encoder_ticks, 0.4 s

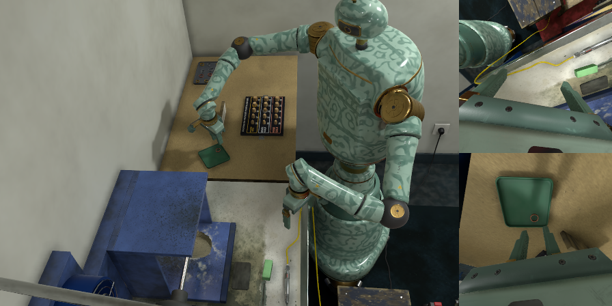R joints 86 37 -104 74 -117 93 -9, 515 -269 70, -15 -4 -99, 32 -95 0, 30. L joints 48 48 -44 115 118 -138 35, 415 263 139, -1 0 -100, 93 37 0, 110. Torso joints 383. Base. Camera 851 1018 1358, -20 -67 -72, -92 38 -10
3029,2467,870,2891,722,3111,1944,30,2589,2593,1545,3356,3386,476,2444,110,383,0,0,2048

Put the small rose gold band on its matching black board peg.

3018,2445,872,2853,721,3104,1951,30,2589,2594,1546,3356,3386,476,2443,110,383,0,0,2048
